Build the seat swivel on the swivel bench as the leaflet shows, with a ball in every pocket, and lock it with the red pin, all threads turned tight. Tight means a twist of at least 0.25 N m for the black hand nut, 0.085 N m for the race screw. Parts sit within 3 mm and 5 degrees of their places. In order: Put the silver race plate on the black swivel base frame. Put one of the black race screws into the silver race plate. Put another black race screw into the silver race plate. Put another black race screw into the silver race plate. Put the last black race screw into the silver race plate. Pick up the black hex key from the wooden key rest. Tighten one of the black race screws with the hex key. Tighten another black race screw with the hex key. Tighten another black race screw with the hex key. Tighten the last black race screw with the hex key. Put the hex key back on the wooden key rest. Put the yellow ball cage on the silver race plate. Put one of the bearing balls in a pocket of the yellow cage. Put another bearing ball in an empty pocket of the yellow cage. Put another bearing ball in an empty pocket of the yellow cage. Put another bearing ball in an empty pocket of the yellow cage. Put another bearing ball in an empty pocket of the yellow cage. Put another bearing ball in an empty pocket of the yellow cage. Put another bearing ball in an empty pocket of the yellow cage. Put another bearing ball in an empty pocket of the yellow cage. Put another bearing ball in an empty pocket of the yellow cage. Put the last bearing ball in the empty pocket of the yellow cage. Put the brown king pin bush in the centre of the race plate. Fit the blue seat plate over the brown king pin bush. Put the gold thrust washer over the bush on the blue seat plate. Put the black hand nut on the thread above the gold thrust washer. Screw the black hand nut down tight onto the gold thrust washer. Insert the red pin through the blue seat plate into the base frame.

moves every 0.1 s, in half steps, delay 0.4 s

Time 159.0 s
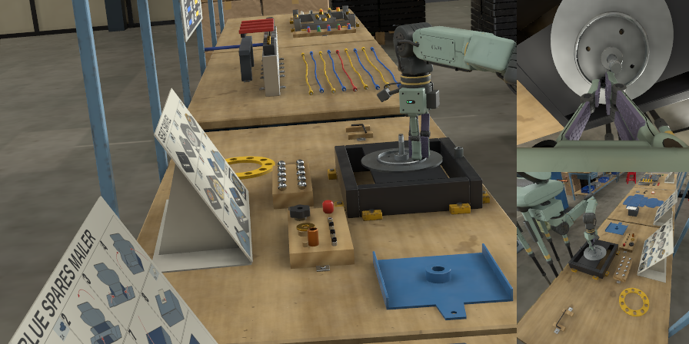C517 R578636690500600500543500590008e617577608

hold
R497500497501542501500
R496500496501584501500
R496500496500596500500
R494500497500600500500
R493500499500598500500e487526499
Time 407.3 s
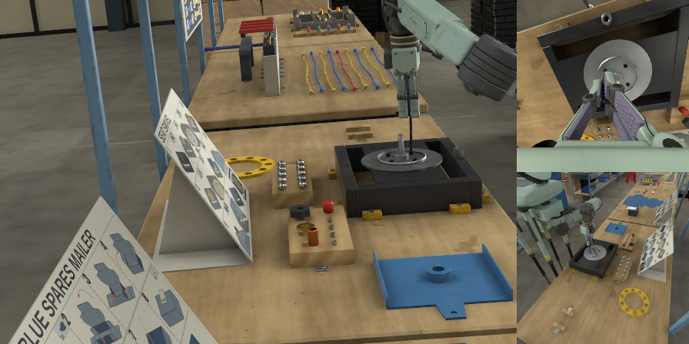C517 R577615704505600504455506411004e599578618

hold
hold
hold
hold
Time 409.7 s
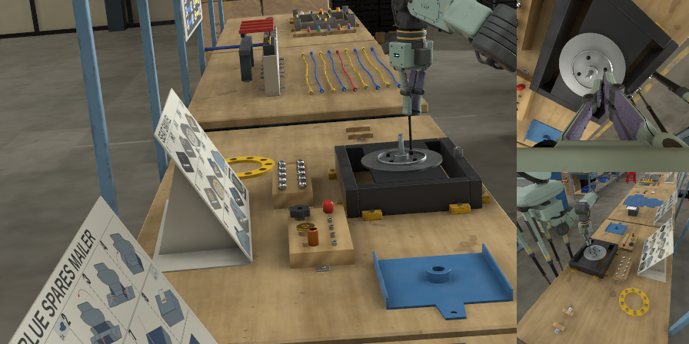C517 R577614703495600497570506572004e606566619

R500500503500384500500e495498506
R501500501500384500500e495502503
R500498500500384500500e494504500
R499500501500384500500e500502497
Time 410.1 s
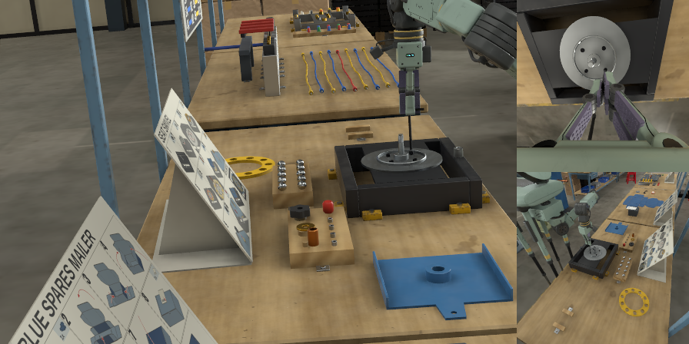C517 R577614703500600494479505598004e604565621

R499500501500384500500e514486499
R500500500500390500500
R500500500500432500500e528470501
R500502500500476500500
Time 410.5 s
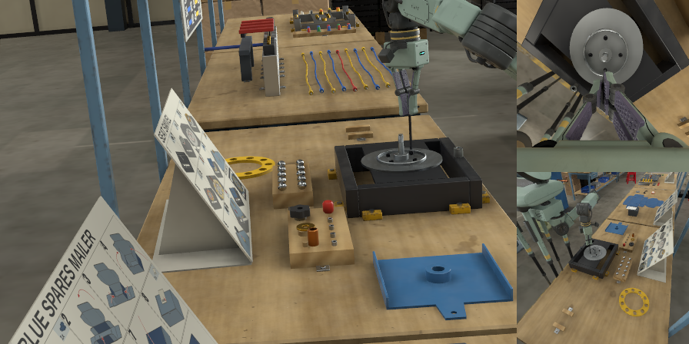C517 R577614704504600496417505556004e603565621

hold
R500504500500500500500
R500506500
R500508500
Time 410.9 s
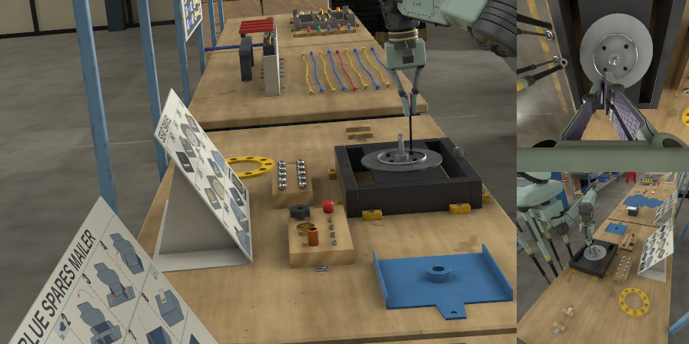C517 R577614704505600498400506506004e608560622

hold
R500502500
hold
hold
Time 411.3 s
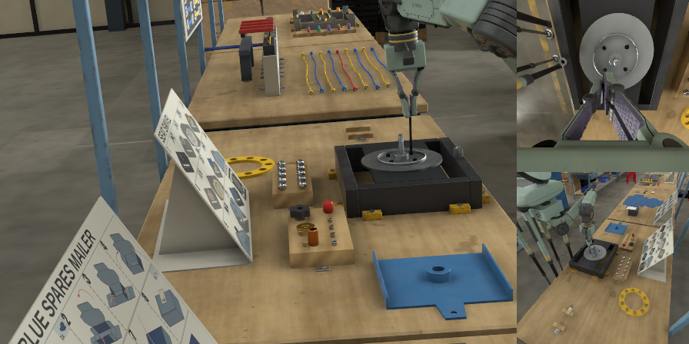C517 R577615704506600498400506506004e607560621

R500500500500548500500
R501500499500598500500e453556496
R500500500500616500500
R500500500501616499500
R500500500501616499500e475538501
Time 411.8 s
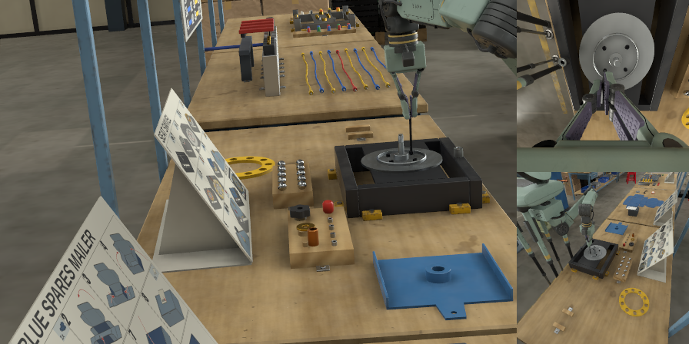C517 R577615704505600496405505531004e606563621

R500500500500616500500e497510497
R501500499500616500500e507498495
R501500499500618500500e512496492
R500500500501618499500e504510493
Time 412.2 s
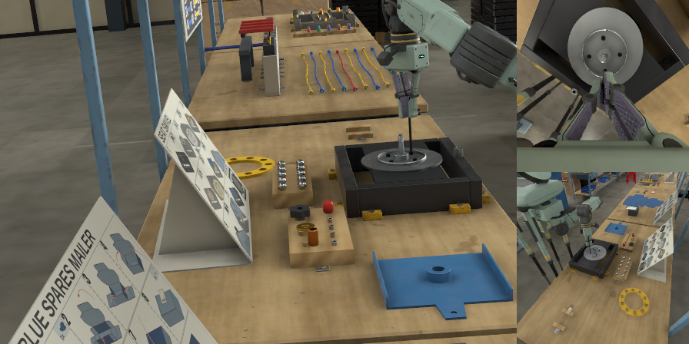C517 R577615703501600494454506589004e597574621

R500500500500618500500e504516490
R500500500499620499500e508506491
R499500499499616499500e508508491
R499500499499618499500e507510490
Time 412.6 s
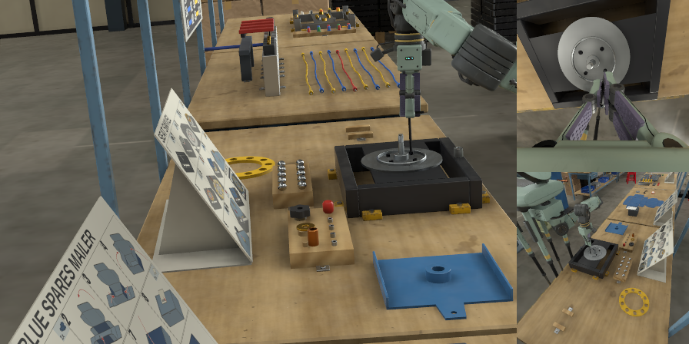C517 R577615703496600496538505592004e598575620

R499500499500618500500e502518491
R500500500500616500500e501516493
R500500500500618500500e505508494
R500500500500618500500e507500495
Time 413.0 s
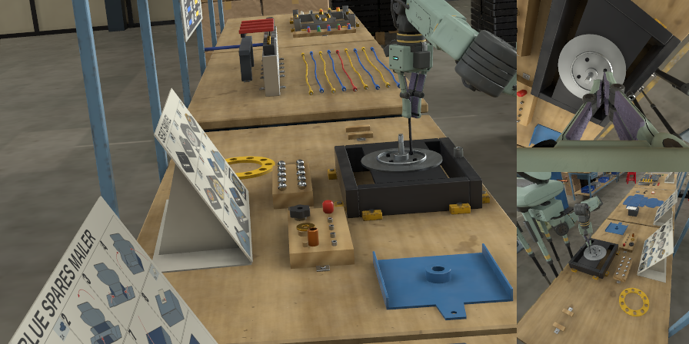C517 R577615703495600501598505517004e599578618

R500500500499618501500e504498498
R499500501499616501500e500498500
R499500501499618501500e497498503
R499500501499616501500e495498503
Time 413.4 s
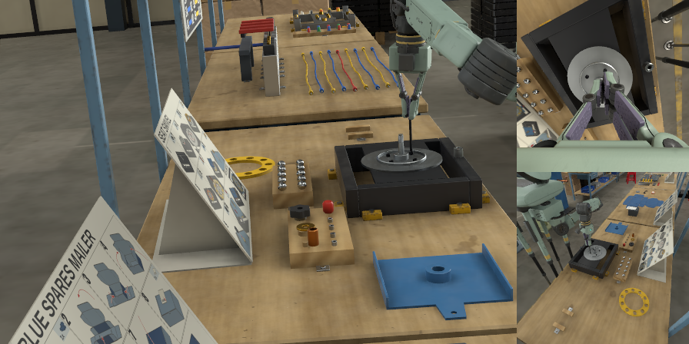C517 R577615703497600505576506435004e600580616

R500500500500616500500e495494506
R500500500500620500500e495492506
R500500500499608501500e500482506
R500500500499562501500e507476504
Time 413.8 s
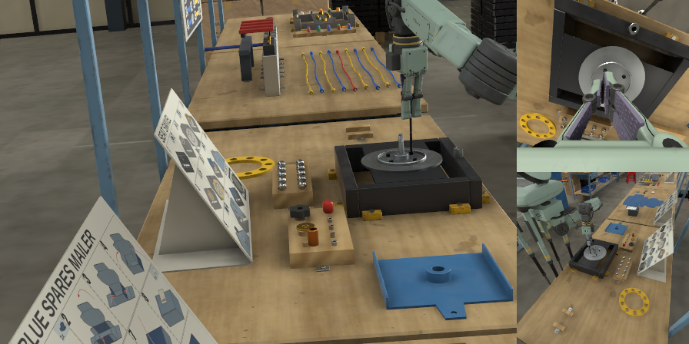C517 R577615704502600505497505400004e600580617

R500500500500514500500
R500498500
R500496500
hold
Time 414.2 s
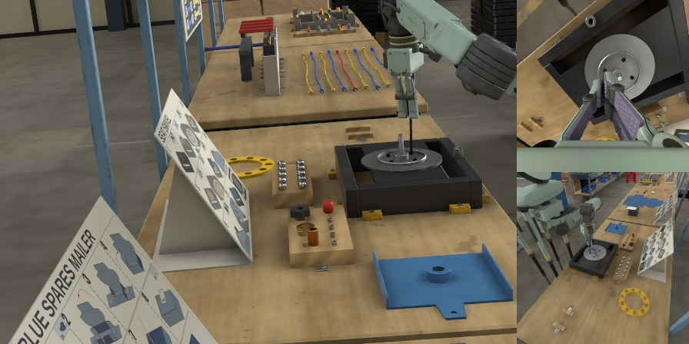C517 R577615704505600503441505419004e600577618

hold
R500498500
hold
hold
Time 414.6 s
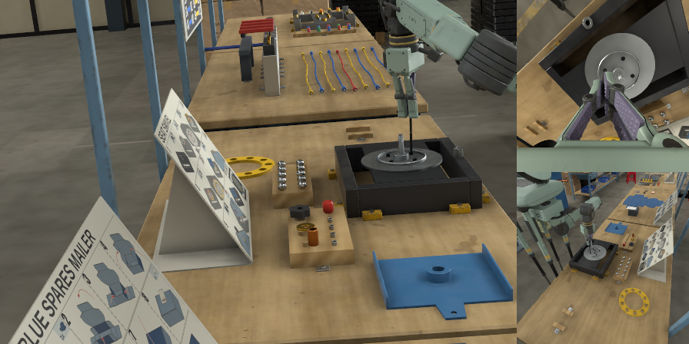C517 R577615704505600503442505418004e600576618

R500496500
R500494500500492500500
R500494500500452500500e528466496
R500498500500408500500e546450493
R501498499500388500500e539464492
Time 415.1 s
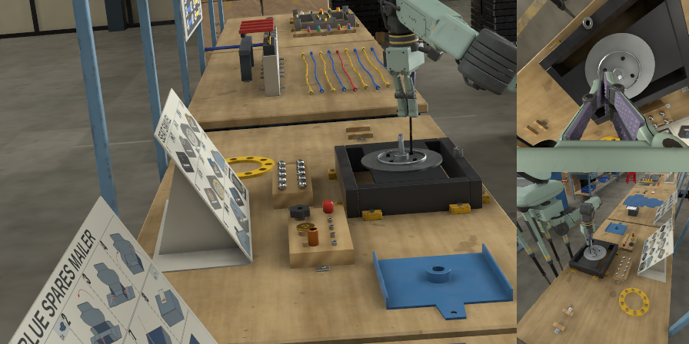C517 R577615704505600503443505418004e600576618

R499500499501382501500e522488493
R499500499501384501500e510500495
R501500499500384500500e505500497
R501500499500384500500e504496501
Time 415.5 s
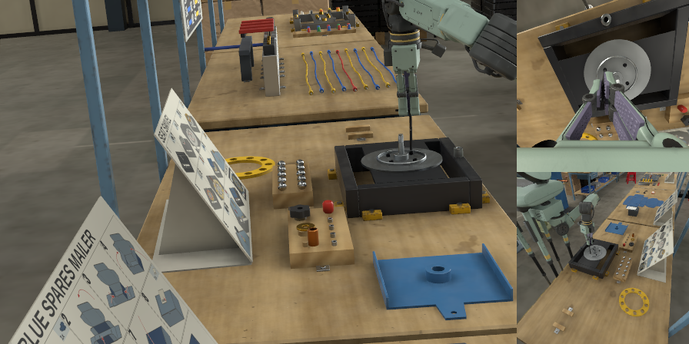C517 R577614704502600505496505400004e607568617

R500500500500384500500e503492503
R500500500500382500500e502490504
R500500500500384500500e492498506
R500500500500384500500e489500506
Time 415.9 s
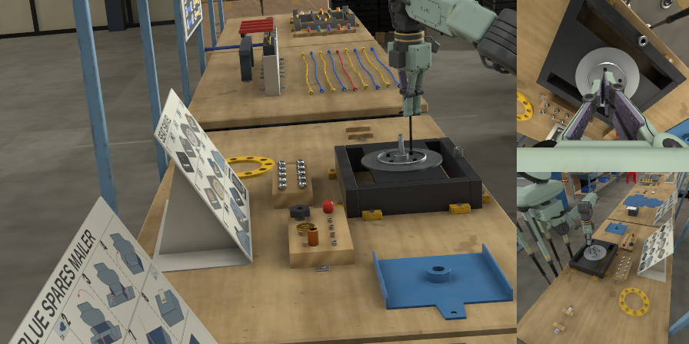C517 R577614703497600505574505433004e609567616

R500500500500382500500e491494508
R500500500500382500500e486496509
R501500501500384500500e482502508
R503500500500382500500e485500508
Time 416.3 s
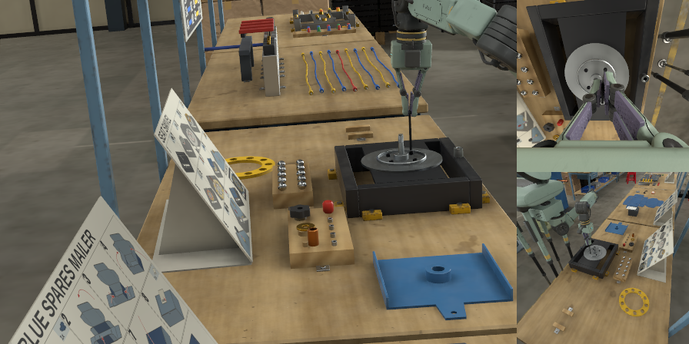C517 R577614703494600501599506513004e608566618

R500500500500384500500e488498508
R500498500500382500500e488500508
R500500500500384500500e498492509
R501500501500384500500e502490507
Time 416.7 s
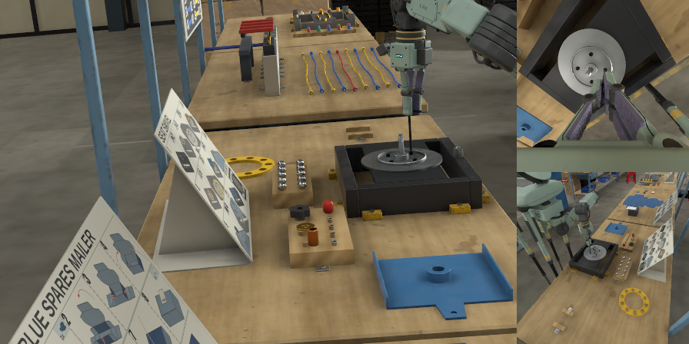C517 R577614703496600496553505585004e605566620

R501500501500382500500e497498503
R499500501500382500500e494504500
R499500501500384500500e494508497
R500500500500384500500e514486499
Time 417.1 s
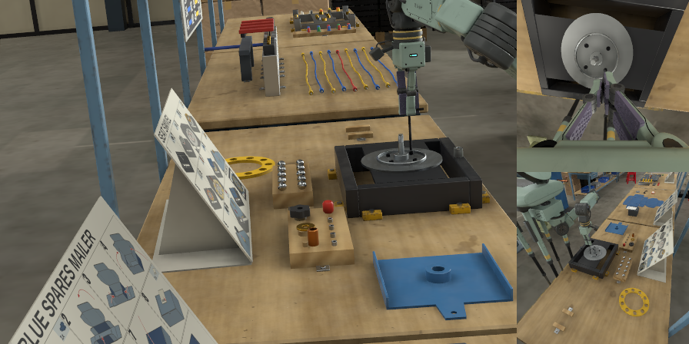C517 R577614703501600494458505591004e604565621

R500500500500392500500
R500500500500434500500
R500500500500476500500
R500504500500496500500
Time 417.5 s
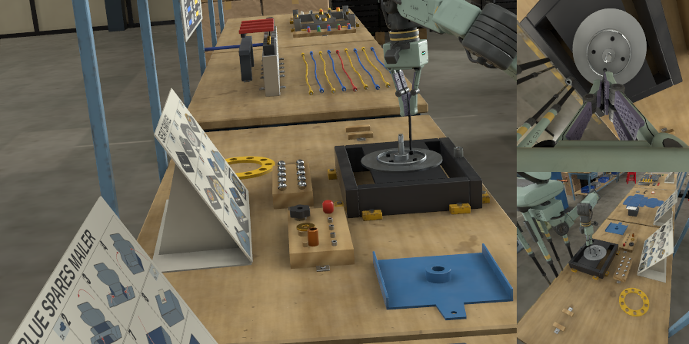C517 R577614704505600497404505526004e604564621

R500506500e496508499
R500506500e490516496
R500506500e486520495
R500504500e490514496
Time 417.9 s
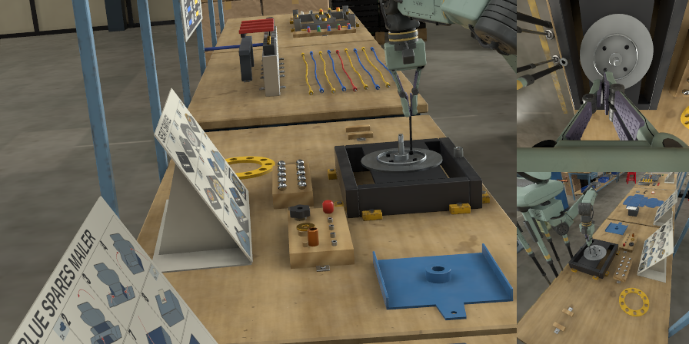C517 R577614704505600498400505506004e608559622

hold
hold
hold
R500500500500548500500
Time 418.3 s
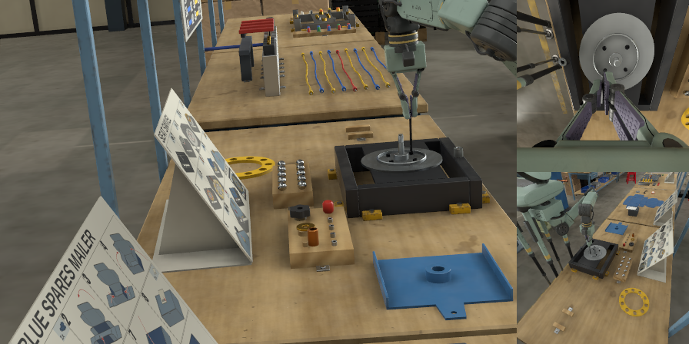C517 R577615704505600498400505506004e606562621

R500500500500598500500
R500500500500616500500e448566502
R500500500500616500500e462552501
R500502500501618499500e486522501
R500502500501618499500e496510499
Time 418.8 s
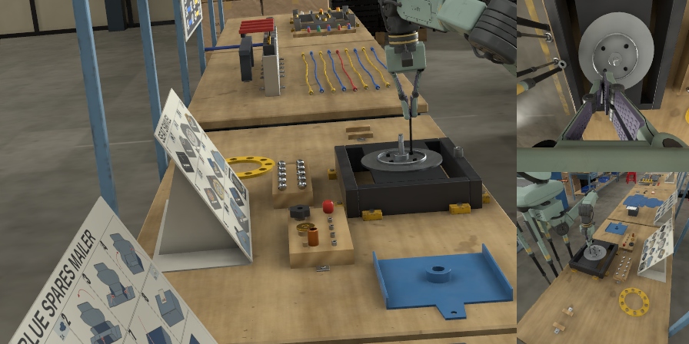C517 R577615704504600497405505531004e602568621

R501502499500616500500e501508496
R501502499500620500500e508502494
R499500499500618500500e514498491
R499500499499616499500e505508491
